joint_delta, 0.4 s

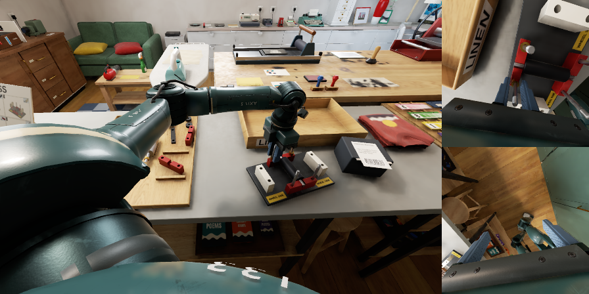R joints 128 83 -103 122 -72 109 -80, 319 -362 1093, -2 0 -100, -85 -53 2, 110. L joints 76 38 -80 82 -101 91 14, 531 211 900, -1 0 -100, -50 -87 0, 23. Torso joints 393. Base. Head 41 42. Camera 92 55 1328, 56 49 -67, 66 -75 0

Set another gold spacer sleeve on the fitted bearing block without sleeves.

R499500499501499499501500 L580522519523560576500500 T501 B500500500
